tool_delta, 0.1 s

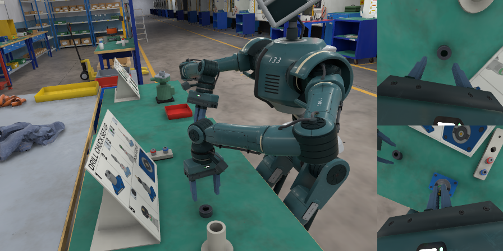R 4 420 999, -25 93 -26, -72 0 69, 7. L 14 541 745, 1 100 0, -94 1 -35, 63. Base. Camera 1406, -3 39 92, 100 7 0

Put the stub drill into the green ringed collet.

R496500510500500500494 L500500500 B500500500
